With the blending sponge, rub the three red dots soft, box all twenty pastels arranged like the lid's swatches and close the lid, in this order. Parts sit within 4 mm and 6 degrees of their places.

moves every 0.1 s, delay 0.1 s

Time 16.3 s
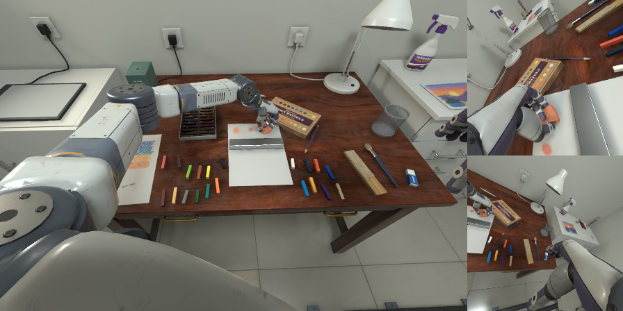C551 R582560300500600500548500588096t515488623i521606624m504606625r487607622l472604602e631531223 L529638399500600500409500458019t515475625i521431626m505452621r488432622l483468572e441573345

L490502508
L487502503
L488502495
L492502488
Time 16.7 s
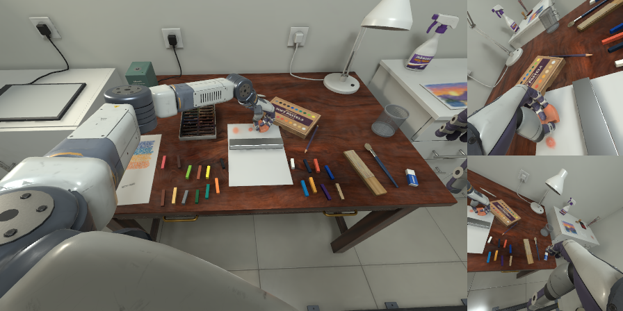C551 R582560300500600500548500588096t515488623i521606624m504606625r487607622l472604602e631531223 L526638401500600500409500457020t515475625i521430626m505451622r488431622l483468572e440573345

L500502487e492496499
L509502490e502496501
L514501496500500500500
L513502504
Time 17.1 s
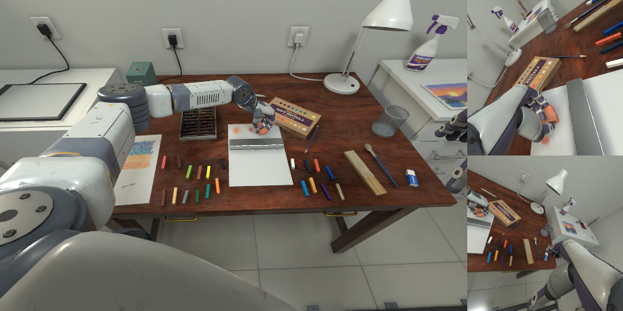C551 R582561300500600500548500588096t515488623i521606624m504606625r487607622l472604602e631531223 L527639397500600500410500457019t515475625i521430626m505451622r488431622l483468572e437572345

L507501510
L499501513
L492501510
L487501503
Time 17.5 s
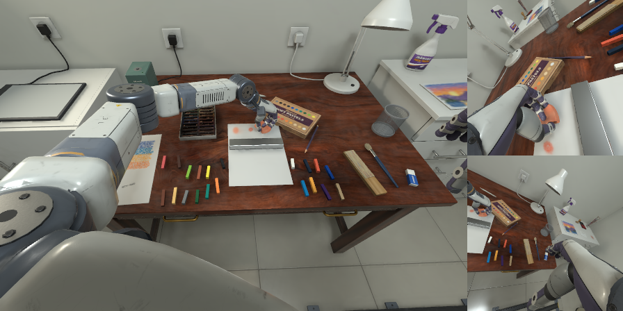C551 R582560300500600500548500588096t515488623i521606624m504606625r487607622l472604602e631531223 L528639401500600500410500457019t515475625i521431626m505452621r488431622l483468572e441573345

L488501495
L493502489
L501502488
L509502490
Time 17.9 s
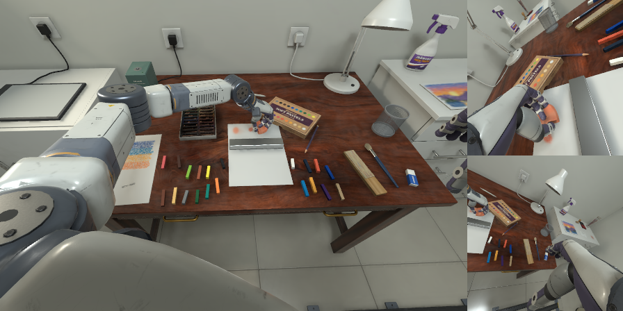C551 R582560300500600500548500588096t515488623i521606624m504606625r487607622l472604602e631531223 L525638398500600501410500457020t515475625i521430626m505451622r488431622l483468572e437573345

L513502497
L513502504
L507501510
L499501513
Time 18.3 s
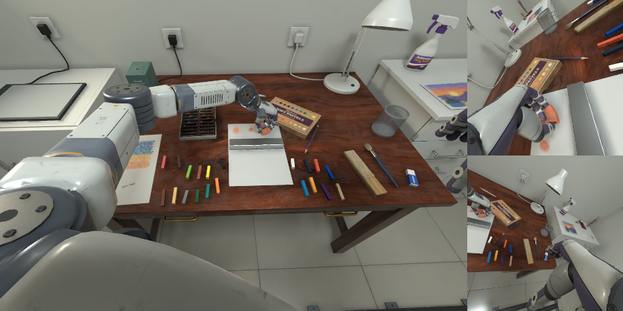C551 R582560300500600500548500588096t515488623i521606624m504606625r487607622l472604602e631531223 L529639398500600500410500457019t515475625i521431626m505452621r488431622l483468572e439573345

L492501510
L487501503
L487501495
L493502489
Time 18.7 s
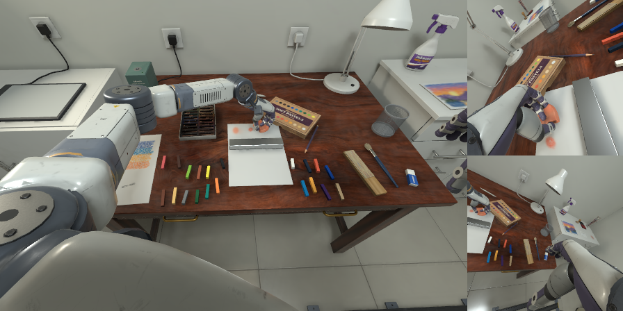C551 R582560300500600500548500588096t515488623i521606624m504606625r487607622l472604602e631531223 L526638401500600500410500457020t515475625i521430626m505451622r488431622l483468572e439573345

L501502487e494496500
L509502490
L513501496
L513502504
